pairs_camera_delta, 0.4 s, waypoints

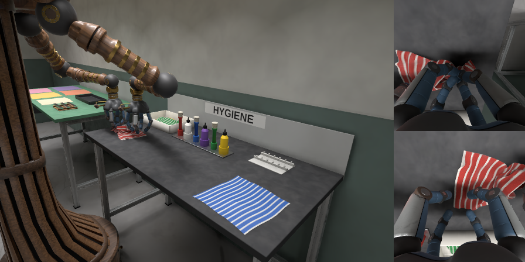R -352 -13 1465, -2 94 33, 2 -33 94, 58, tips 0 -39 179, 39 0 179, 0 39 178, -39 0 179. L -520 -36 1543, -2 94 33, -100 -3 1, 0, tips 0 1 176, 15 -1 171, 5 -13 168, -6 -9 182. Base. Camera 529, 2 -94 -33

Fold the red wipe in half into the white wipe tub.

R: position x=-13 y=+9 z=+11 thumb thumb_x=+0 thumb_y=+0 thumb_z=+0 index index_x=+0 index_y=+0 index_z=+0 middle middle_x=+0 middle_y=+1 middle_z=+0 ring ring_x=+0 ring_y=+0 ring_z=+0 | L: position x=+0 y=+0 z=+0 thumb thumb_x=+0 thumb_y=-25 thumb_z=-20 index index_x=-25 index_y=+1 index_z=-18 middle middle_x=-4 middle_y=+15 middle_z=-10 ring ring_x=+52 ring_y=+9 ring_z=-42 | base forward=+0 left=+0 turn_left=+0.0
